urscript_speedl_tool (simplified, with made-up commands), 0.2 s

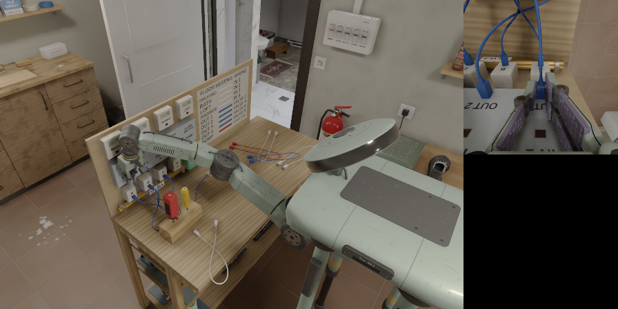R -409 914 1001, -19 97 15, -62 0 -79, 13. Base. Camera 1919, 1 62 79, 100 -1 0

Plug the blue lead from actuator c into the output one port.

speedl(in_tool([-0.005, -0.003, -0.002, 0.01, 0.00, 0.01]), a=5)
rq_move(197)
set_base([0.000, 0.000, 0.00])
